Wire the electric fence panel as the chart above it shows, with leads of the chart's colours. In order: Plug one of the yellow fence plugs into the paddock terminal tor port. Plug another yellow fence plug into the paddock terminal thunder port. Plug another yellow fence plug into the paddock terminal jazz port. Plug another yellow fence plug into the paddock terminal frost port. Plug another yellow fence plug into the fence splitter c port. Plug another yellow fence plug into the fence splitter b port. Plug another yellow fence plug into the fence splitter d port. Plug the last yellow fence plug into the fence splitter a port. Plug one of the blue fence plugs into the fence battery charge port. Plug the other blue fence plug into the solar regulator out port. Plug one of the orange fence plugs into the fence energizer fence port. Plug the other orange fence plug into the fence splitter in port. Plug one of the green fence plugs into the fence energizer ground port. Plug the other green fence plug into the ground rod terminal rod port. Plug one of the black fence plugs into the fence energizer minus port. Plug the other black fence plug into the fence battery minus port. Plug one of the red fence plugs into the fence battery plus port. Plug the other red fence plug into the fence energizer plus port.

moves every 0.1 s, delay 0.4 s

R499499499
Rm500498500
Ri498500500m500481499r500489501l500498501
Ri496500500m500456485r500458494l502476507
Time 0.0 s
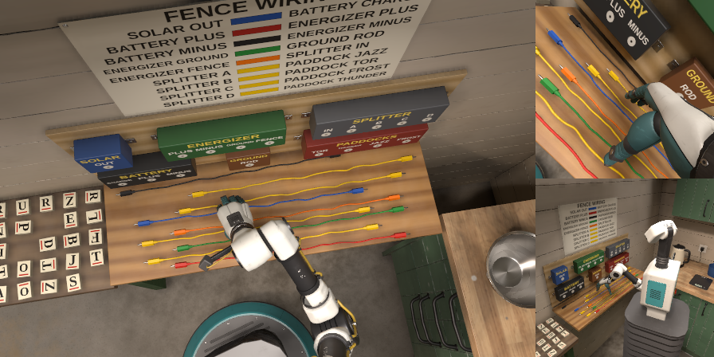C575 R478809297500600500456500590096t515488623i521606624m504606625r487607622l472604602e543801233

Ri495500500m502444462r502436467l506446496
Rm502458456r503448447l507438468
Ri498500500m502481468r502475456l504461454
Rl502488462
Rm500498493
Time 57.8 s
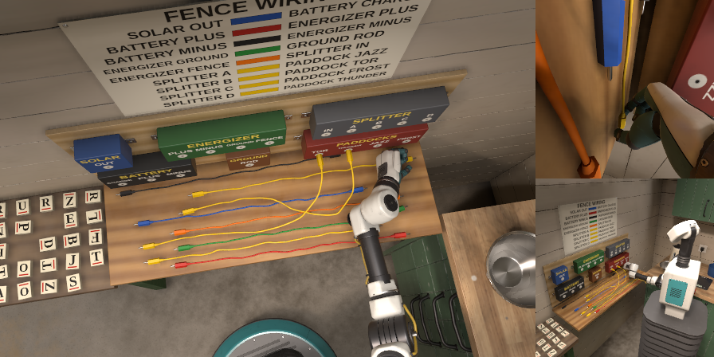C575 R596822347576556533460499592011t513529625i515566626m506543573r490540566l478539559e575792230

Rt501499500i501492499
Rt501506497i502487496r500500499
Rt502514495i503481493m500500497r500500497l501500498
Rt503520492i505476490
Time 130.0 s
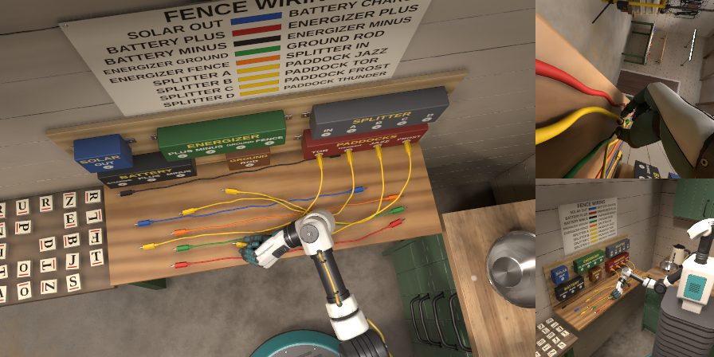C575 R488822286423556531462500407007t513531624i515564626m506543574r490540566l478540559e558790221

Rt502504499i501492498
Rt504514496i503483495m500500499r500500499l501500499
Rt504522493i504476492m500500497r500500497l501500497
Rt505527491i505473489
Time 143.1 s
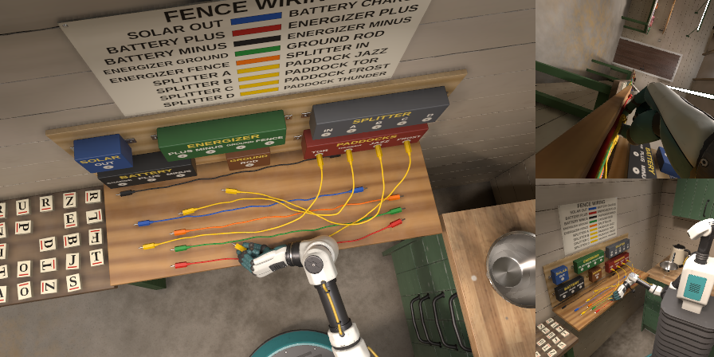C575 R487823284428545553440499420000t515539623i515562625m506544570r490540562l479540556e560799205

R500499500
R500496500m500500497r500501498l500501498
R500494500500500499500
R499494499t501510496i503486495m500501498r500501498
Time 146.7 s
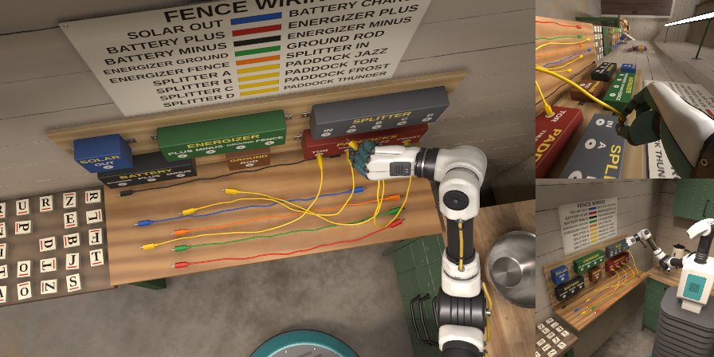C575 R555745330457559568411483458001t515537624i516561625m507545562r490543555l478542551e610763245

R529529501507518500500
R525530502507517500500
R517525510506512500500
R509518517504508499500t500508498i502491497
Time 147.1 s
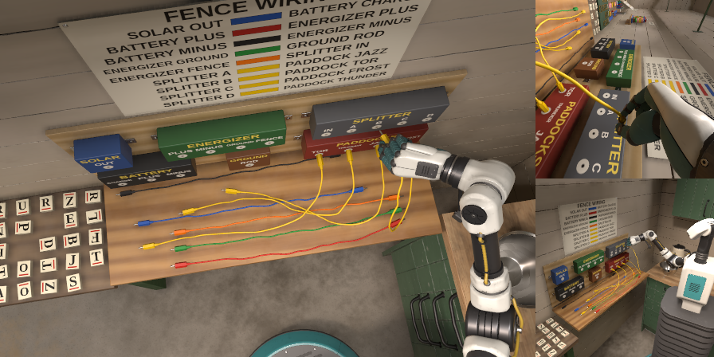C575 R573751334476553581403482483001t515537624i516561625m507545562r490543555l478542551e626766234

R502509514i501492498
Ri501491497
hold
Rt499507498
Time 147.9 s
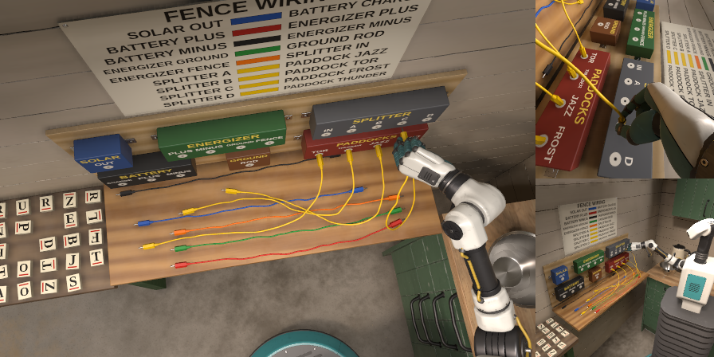C575 R582763340493547588401483501001t515537624i516561625m507545562r490543555l478542551e628772227

R498497504496504500500
R498497505496503500500
R498498504
R498499503
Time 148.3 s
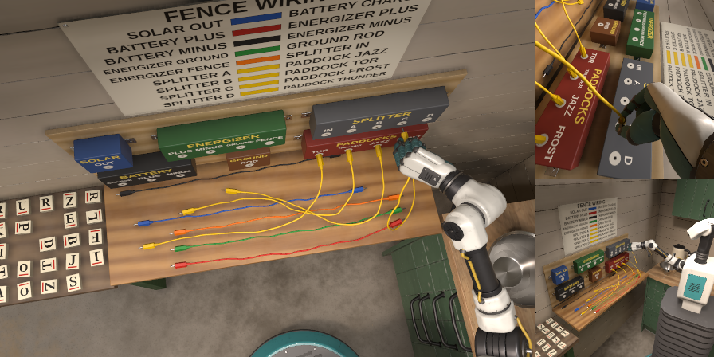C575 R582763340493547588401483501002t514536624i516561625m507545562r490543555l478542551e627772228

R498499503
R499497503
R499497502
R498498502
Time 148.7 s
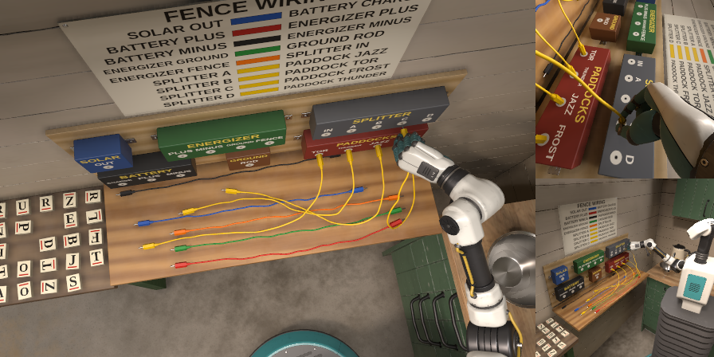C575 R581763342496551586401484505002t514536624i516561625m507545562r490543555l478542551e623773230

R498499503t500509497
Rt501511496i502490497
Rt501513495i502488496
Rt501515495i502486495
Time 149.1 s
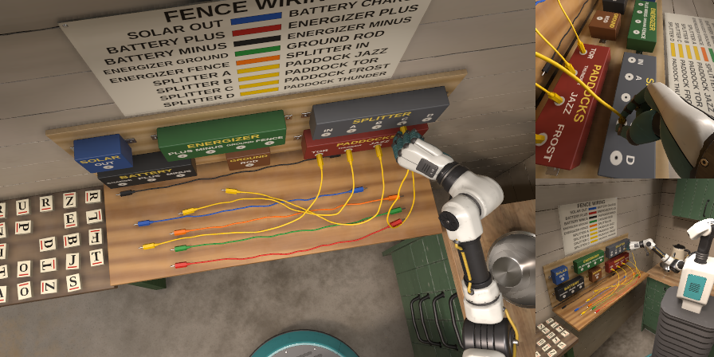C575 R581763343496551586401484505002t514536624i516560625m507545562r490543555l478542551e621773232

Rt501516494i502484494
Rt501518493i503482493
hold
R499498501t502522491i504478491m500500501r499500501
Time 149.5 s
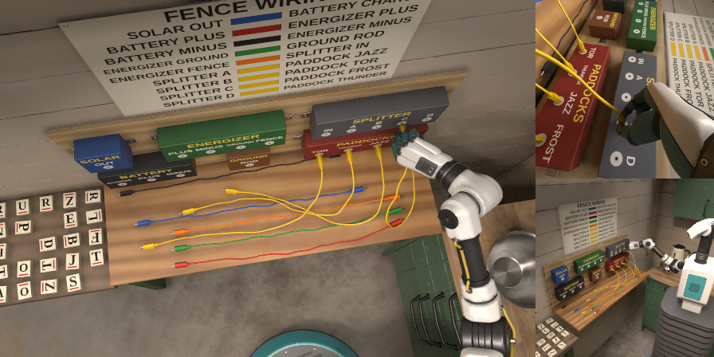C575 R581763344496551586401484505001t515537624i516560625m507545562r490543555l478542551e620773232

R499498504t504532484i506468484
R499498507t505533483i507467482
R498498509t505534482
R498498510
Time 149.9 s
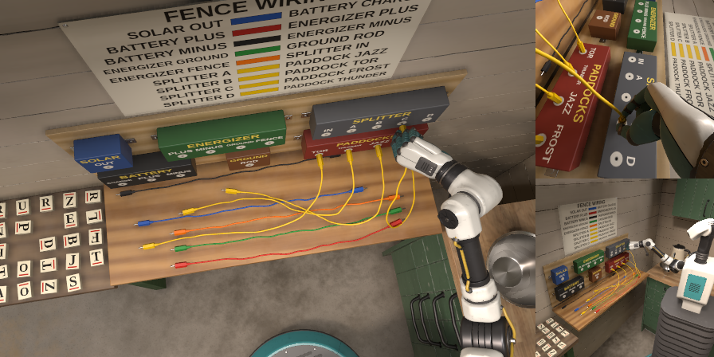C575 R581763344496551586401484505000t514537624i516560625m507545562r490543555l478542551e620773232

R498499510
R499499509
R499499509
hold
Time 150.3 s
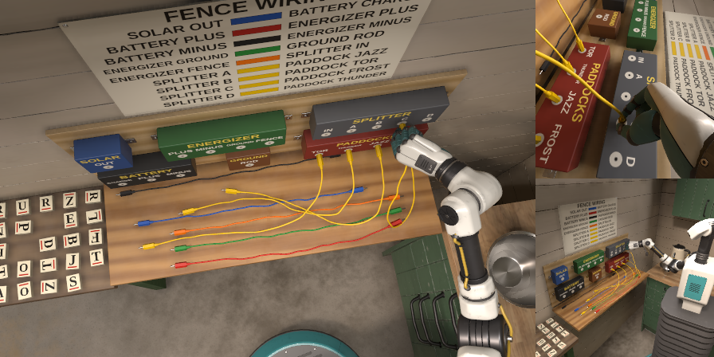C575 R580763346496551586401484505000t515537624i516559624m507545563r489543556l478542551e617773234

hold
R500499504t503529487i505475489m500500499r500500499
R500499500t502522491i503482493
R500499499t501518493i502486495
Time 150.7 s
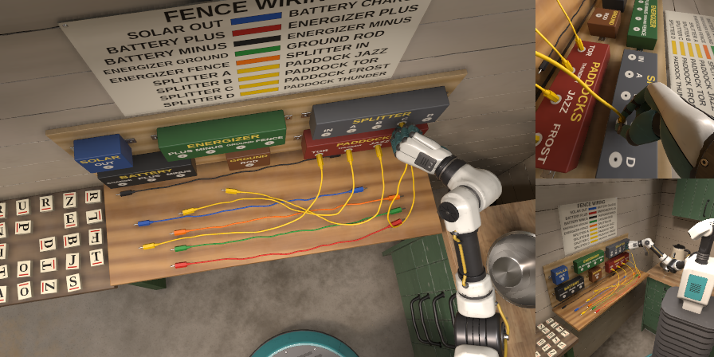C575 R580763347495551586401484504000t516536624i516558624m507545563r489543556l478542551e616772235

R500499498t501515495i502488496
R500499498t501512496i501490497
R500499497t501511497i501491498
Rt501510497i501492497
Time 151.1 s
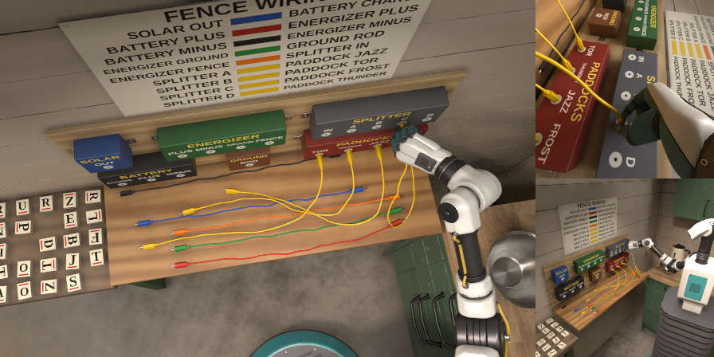C575 R580763346496551586401484505000t515536624i516559624m507545562r490543556l478542551e618773234

Rt502507498i501494498
Ri501493498m500500501
hold
Rt502506498i501493498
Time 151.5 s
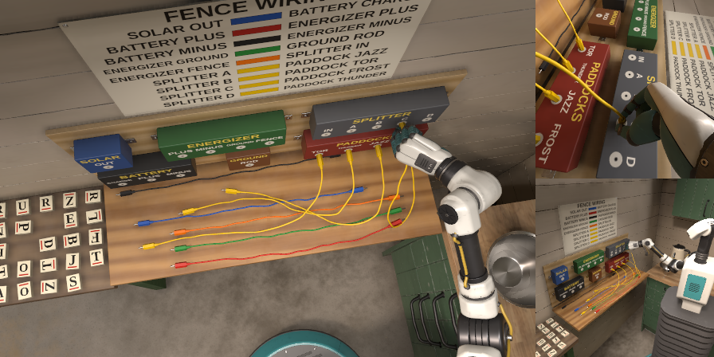C575 R581763346496550586401484505001t514536624i516560625m507545562r490543556l478542551e619773233

hold
Rt502504499i501495499r500500501
R499498499t500502500i500498500r500500501
Rt500499500i500501500r500500499
R499498500t500497500i500503500r500500499
Rt500495500i500505500
Rt501492500i500507500m500500502r500500503l501498503
R500497496i500504500m500499507r500499504l500499503
R502491485i500501500m500499509r500498507l501498506
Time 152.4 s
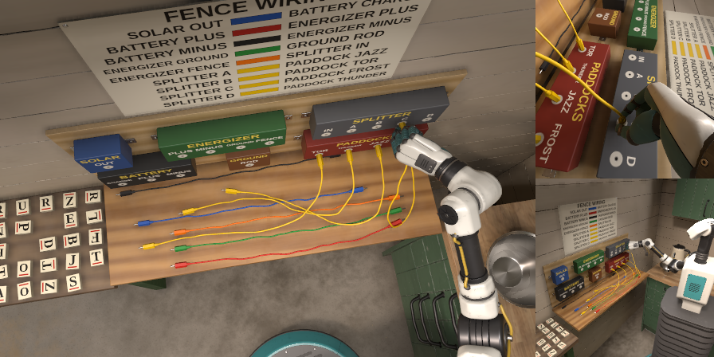C575 R581763346496551586401484505003t514535624i515562625m507545563r490543556l478542551e619773233

R504485472r500499503l500499503
R502484461501499499500m499500502r500500502l500500502
R497487456500497499500m499500502r500500502l500500502
R485489458500494500500
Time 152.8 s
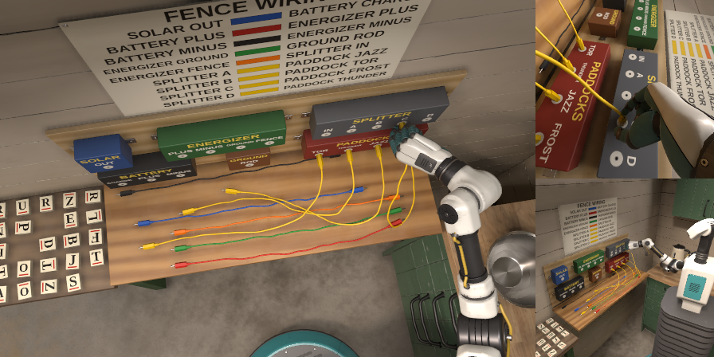C575 R581763345496551586401484505013t515528624i515568625m507544567r490542559l478541553e621773232

R475490462500492500500m500500502r500500502
R466491465500490499500r500500502l501500501
R462492467500489498500m500500501l501500501
R458492469500488499500
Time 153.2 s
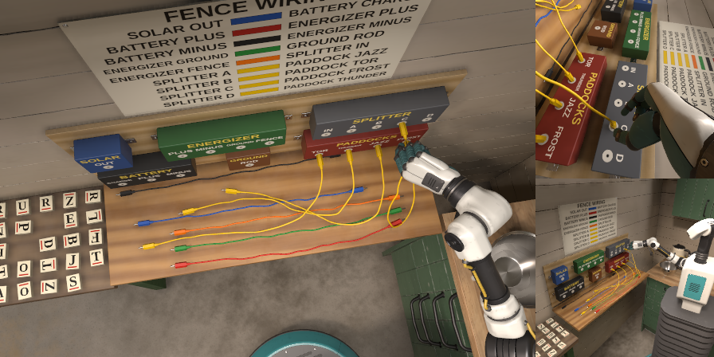C575 R582758330495550586401485503013t515527624i516567625m506543572r490541563l478540557e639765221

R456491470501488499500r500499501l500500501
R455491470501487499500
R454491470500487498500
R455491471500488498500
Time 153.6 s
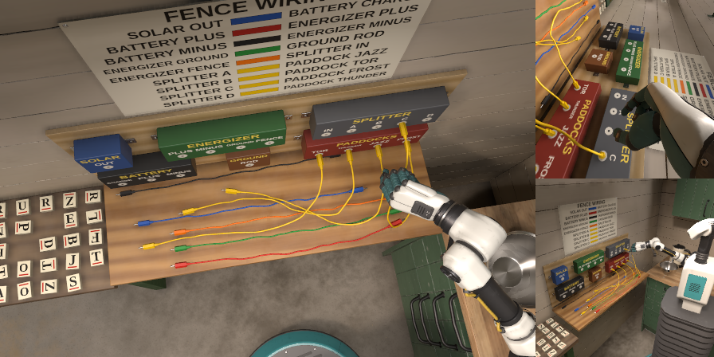C575 R566754313481550585402486486013t515527624i516567625m506543574r490541565l479540559e640765220

R457491472501488499500
R473494483500492499500
R490497493
hold
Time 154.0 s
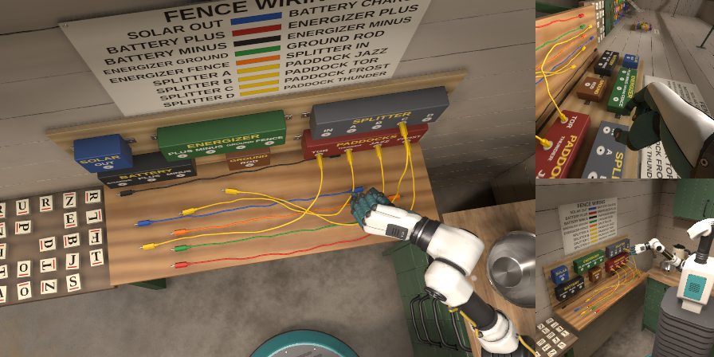C575 R549751302469550581405488471013t515527624i516567625m506543574r490540566l478540559e623778225

hold
R499498499
hold
B500501500
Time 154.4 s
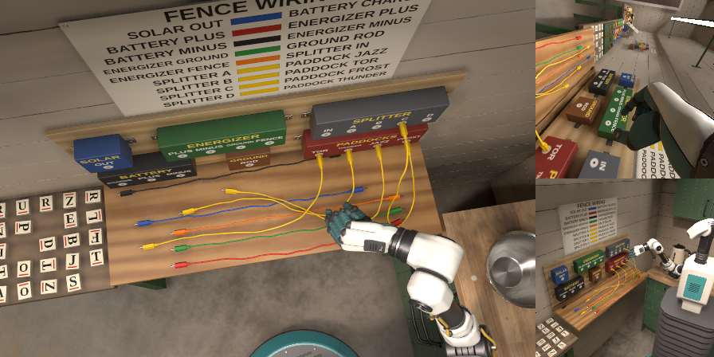C575 R540750296462550578408489462013t515527624i516567625m506543574r490540566l478540559e615782226

B503507500
B507518501
B512532501
B516543502
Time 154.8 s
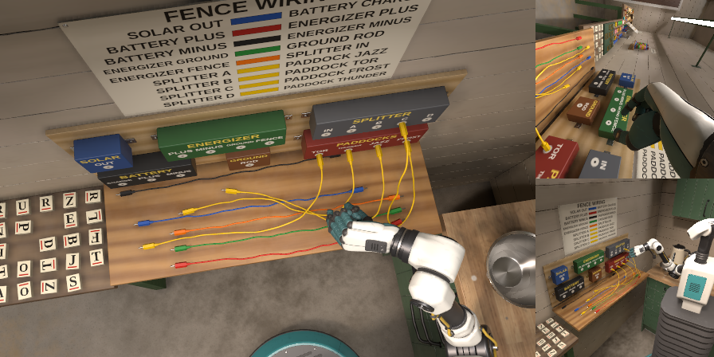C575 R540750295462550578408489462013t515527624i516567625m506543574r490540566l478540559e614782226

B519551502
B521556503
B521557503
B520555503
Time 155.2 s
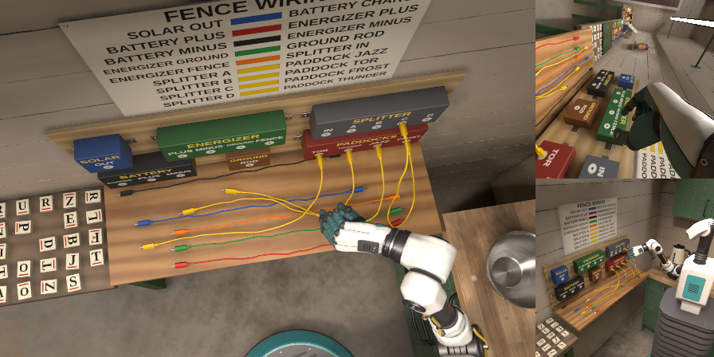C575 R531750295462550578408489462013t515527624i516567625m506543574r490540566l478540559e599783227

B518549502
B515541502
B511530501
B506516501
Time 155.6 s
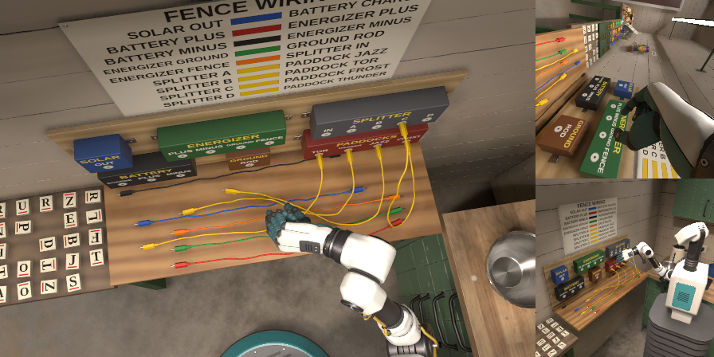C575 R502750294461550577408489461013t515527624i516567625m506543574r490540566l478540559e575782226

hold
hold
hold
hold
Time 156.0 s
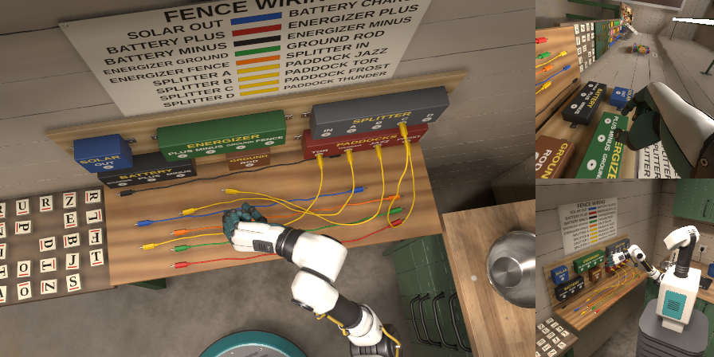C575 R483750294461550577409490461013t515527624i516567625m506543574r490540566l478540559e561782226

hold
hold
hold
hold
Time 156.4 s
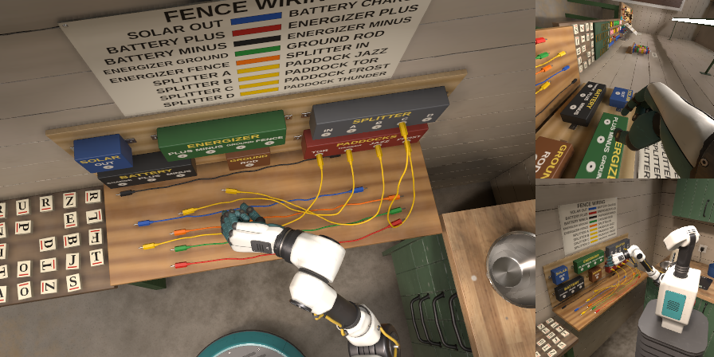C575 R486750294461550577409489461013t515527624i516567625m506543574r490540566l478540559e561782226

hold
hold
R483514495500493499500t500498500i499500500
R466529492501486498500
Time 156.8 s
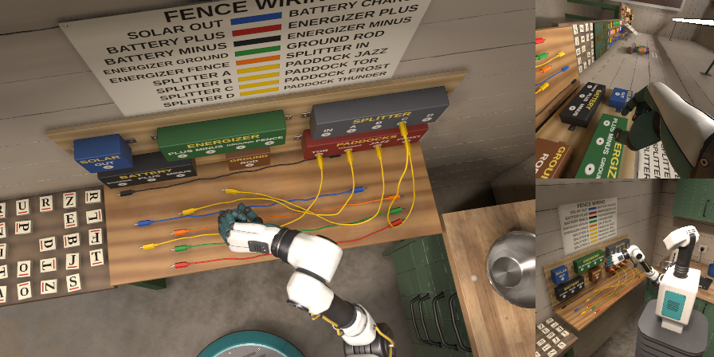C575 R484750294461550577409489461013t515527624i516567625m506543574r490540566l478540559e560782226

R457537491501483498500t500499500
R458537491501483498500
R461536491501483498500
R461536490501482498500
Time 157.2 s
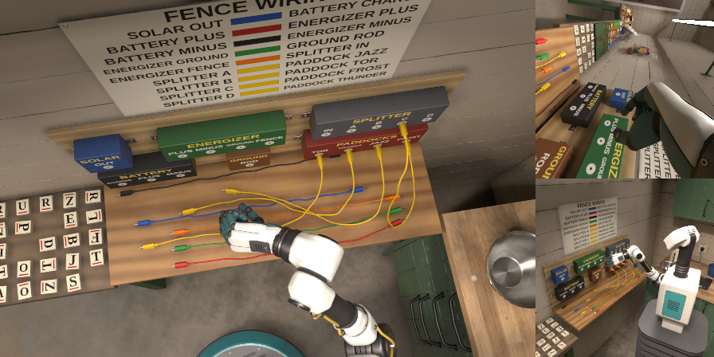C575 R481754293456550575411490455014t515526624i515568625m506543574r490540566l478540559e551787225

R461536490501483498500
R461536491501483498500
R460536491501483498500
R460536491500483497500
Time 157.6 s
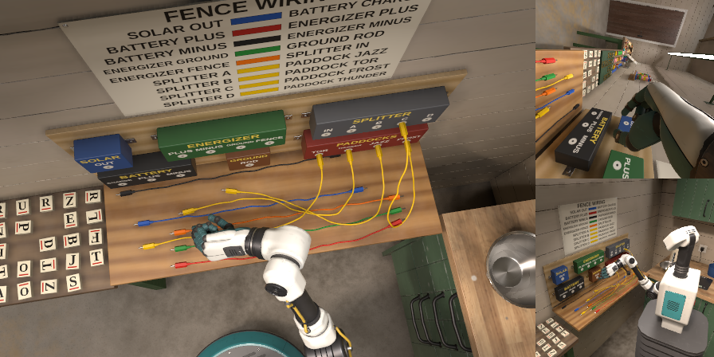C575 R461772288439550561427493432015t515526624i515568625m506543574r490540566l478540559e531795220

R461536492500483497500
R463536494501483498500
R465536496501483498500
R469536499501483498500
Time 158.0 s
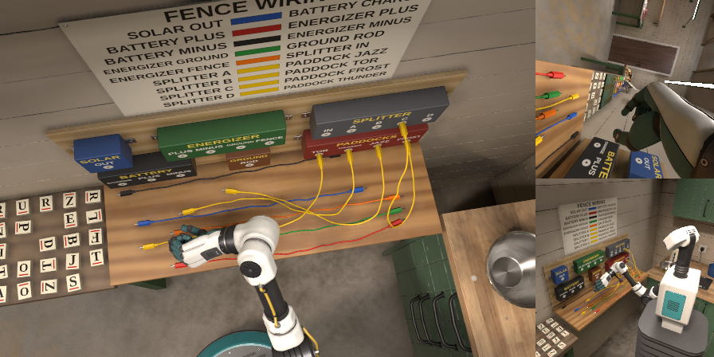C575 R446786284428551546444496417015t515526624i515568625m506543574r490540566l478540559e513795217

R479531505501485498500
R490526510501488498500
R496522513501490498500
R498515509500493499500
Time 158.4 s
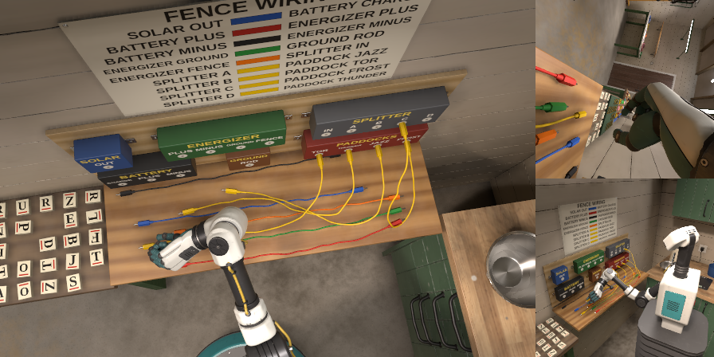C575 R430802281420553528466498406015t515526624i515568625m506543574r490540566l478540559e501788220

hold
hold
R500498497501501499500
hold
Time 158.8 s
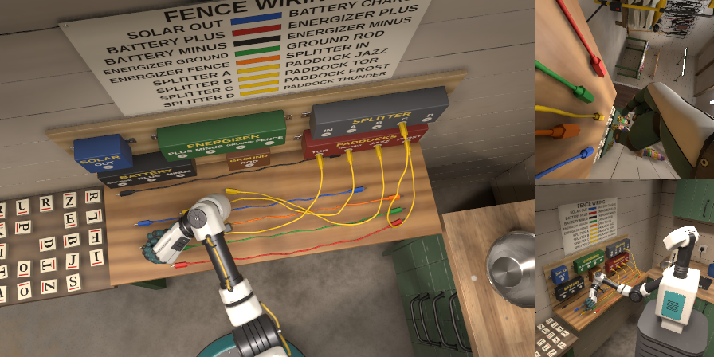C575 R426813285417554514483499401015t515526624i515568625m506543574r490540566l478540559e497778231

hold
R499507499
R499514499
R500516499
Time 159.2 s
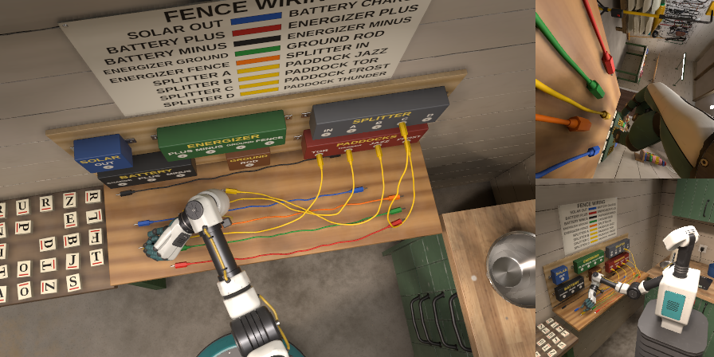C575 R426814285418555514484500401015t515526624i515568625m506543574r490540566l478540559e497778231

R500513499
R500512499
R500511498
R500506499
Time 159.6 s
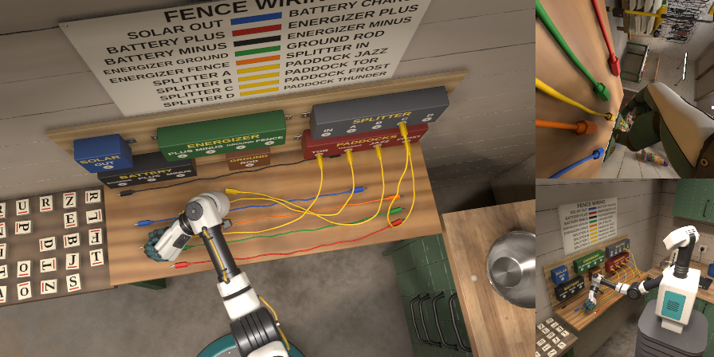C575 R426818285417555513484500401015t515526624i515568625m506543574r490540566l478540559e497777231

hold
Rt501505500i501494500
hold
hold
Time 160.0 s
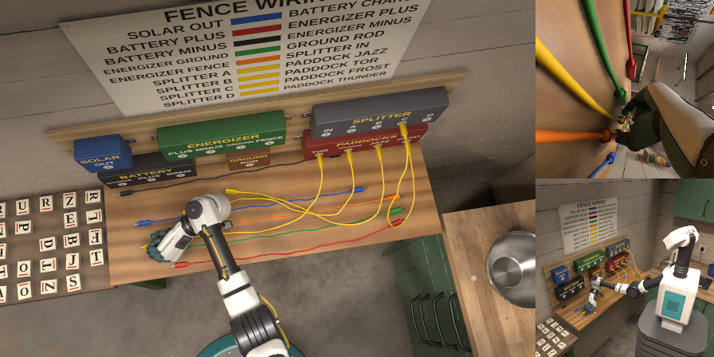C575 R426822285417554514484500401015t514526624i515568625m506543574r490540566l478540559e497776233

Rt501504500i501492499
Rt501504500i501491499
R499504499t501504500
Rt501504500i501491499
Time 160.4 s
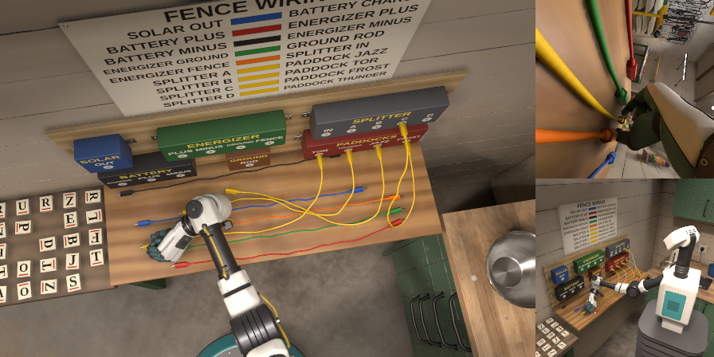C575 R426822285417554513484500401011t514529624i515567626m506543574r490540566l478540559e497775233

Rt501504500i502490499
Rt501504500i502489499
Rt501501500
Rt501507498i502486496m500500499
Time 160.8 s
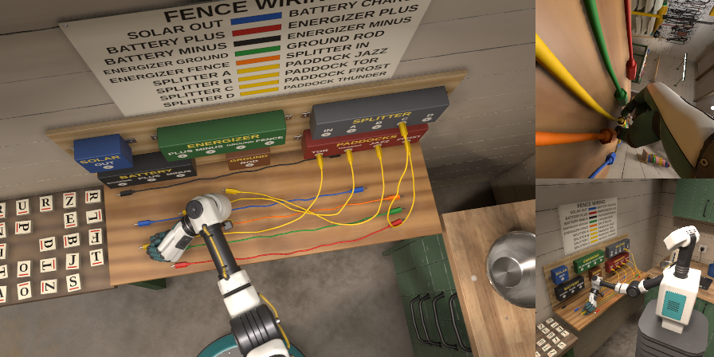C575 R426822285417554513484499401006t514533624i515565627m506543574r490540566l478540559e496775233

Rt502514495i504479493m500500497r500500497l501500498
Rt503520492i505474489
Rm500500497r500500497l501500497
Rt501518493i504474489m500500497r500500497
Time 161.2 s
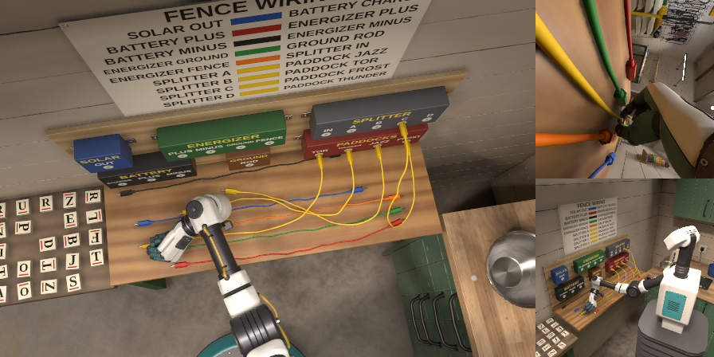C575 R426822285417554513484499401004t515535625i515563628m506543574r490540566l478540559e496775233

Rt501517494m500500497l501500498
Ri501474490m500500497r500500497l500500498
Rm500500497l500500498
Rm500500497r500501497l500500498
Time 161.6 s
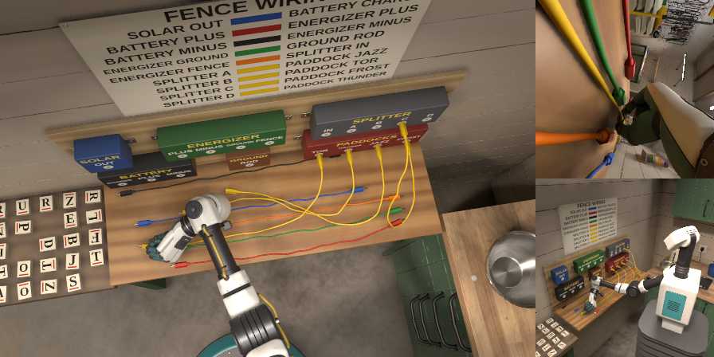C575 R425821285416553513484499401000t516539623i518562627m506544571r490540563l479540557e496775233

R502506500
R502504500m500500497r500501497l500501498
R502501501
R502498501
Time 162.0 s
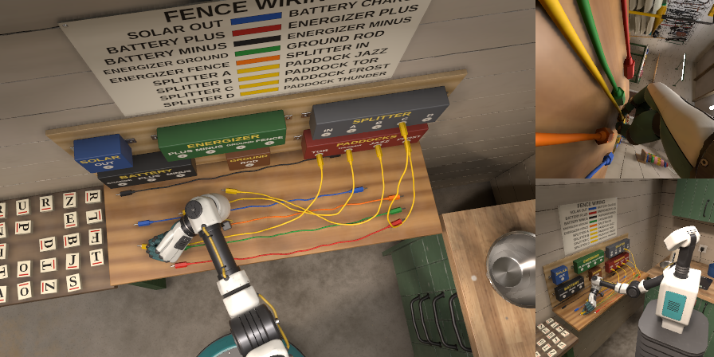C575 R425821285416553513484499401000t516539623i518562627m506544567r490540560l479540554e496775233

R505492500t501517493m500501499r500501499l500501499
R510482500
R516470503501501500500t501516494i499479492l500501499
R521463507502502500500t501511496i498486495r499501499
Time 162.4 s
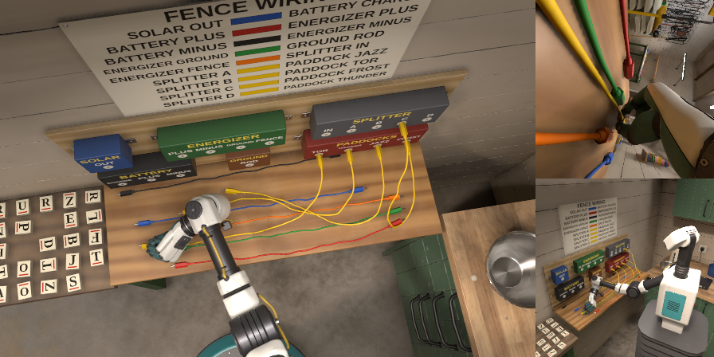C575 R426821285417554513484499401000t516538624i519561627m506544564r490541557l478541552e497776233

R523458510503504499500t501510497i499487496
R524456513504505499500t500513496i503485495
R525454515505505499500t499511497i502487496
R527453517505505499500t499513496i502485495
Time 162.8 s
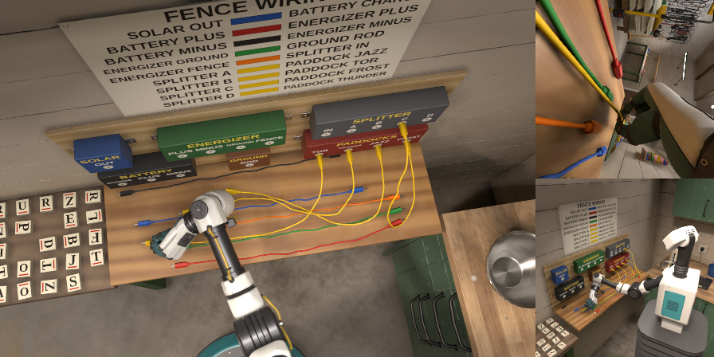C575 R432811288418555516482501402001t516537624i515560626m506545563r490542556l478542551e501780231

R526452517505506500500t498510497i501488496
R526452517505506500500i502488496
R527452516505506500500
R527452517505506499500t498510496
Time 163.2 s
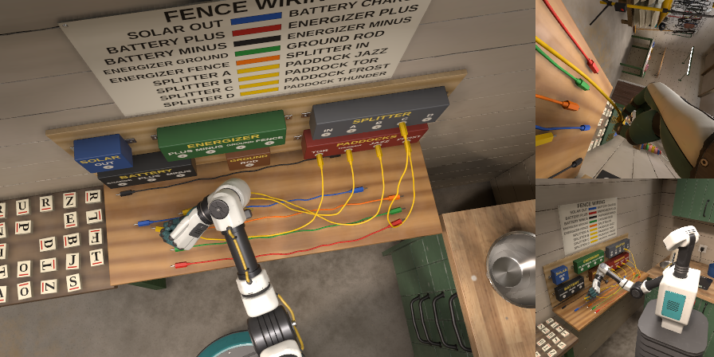C575 R441795294420555524476507403001t517536624i516560627m506545563r489543556l478542551e508780234

R529454516504507500500
R531457515503507501500
R535461514500508503500
R539466513497508505500
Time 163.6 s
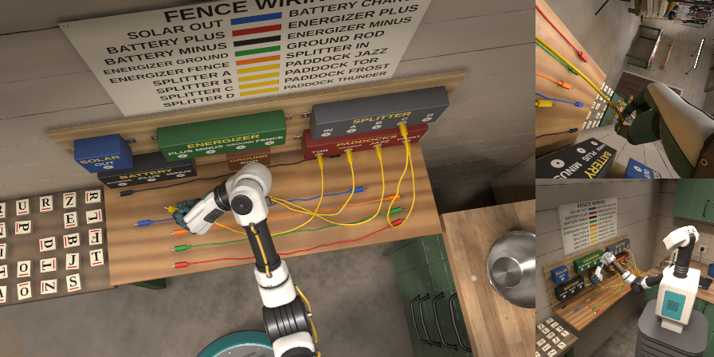C575 R455773303423553536466514407001t516536624i515560626m506545563r489543556l478542551e517774241

R544471511494509507500
R548476510492510508500
R551479509490511509500t498512496i502487496
R552481508489511510500t498511496i502488496
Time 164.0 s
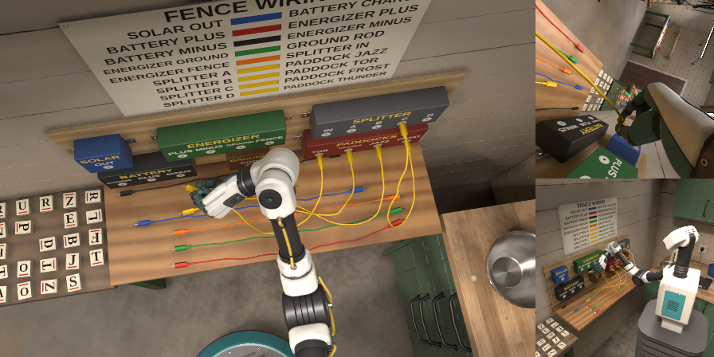C575 R467758310426550544457514411001t515536624i515560626m506545563r489543556l478542551e530767247

R553481507488510511500
R553481508488510511500t499511497
R553481508489511511500
R553481508489511511500
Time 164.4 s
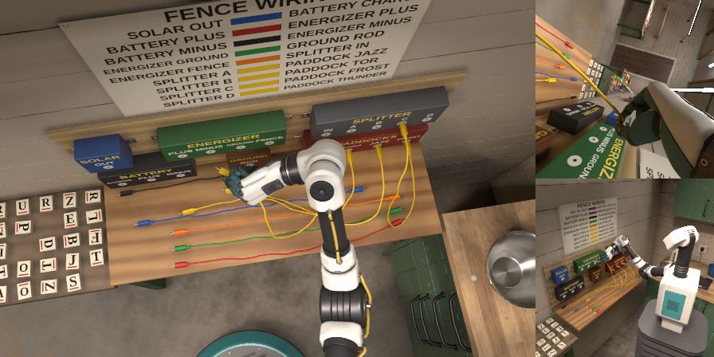C575 R488749315427548549443497418001t515536624i515560626m506545563r489543556l478542551e551762246

R553481508489511511500
R553482508488511510500
R551485507489511509500
R548489506491512508500
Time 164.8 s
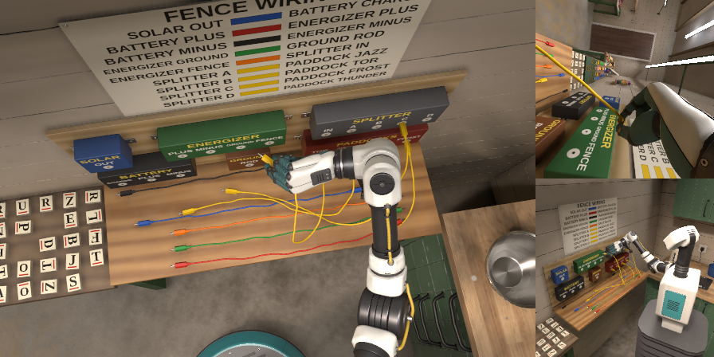C575 R511741320428546552433474430001t514536624i516560626m506545563r489543556l478542551e568754242

R545496506493513506500
R541504505494513502500
R537514504496513499500
R531522502499514496500
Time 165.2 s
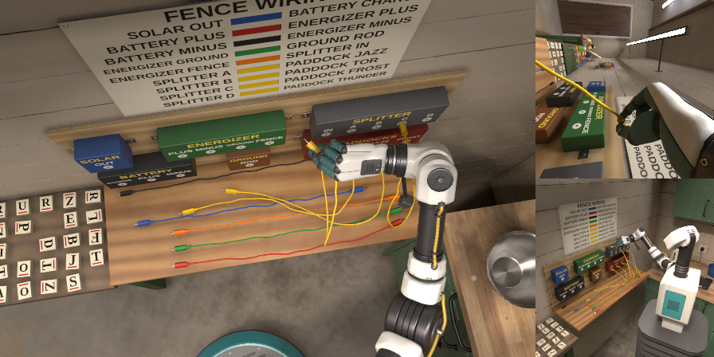C575 R533735325430545556429454447001t514536624i516560626m506545563r489543556l478542551e578747238

R528529502500515493500
R526532501501515491500
R525533502502515491500
R524534502502515491500
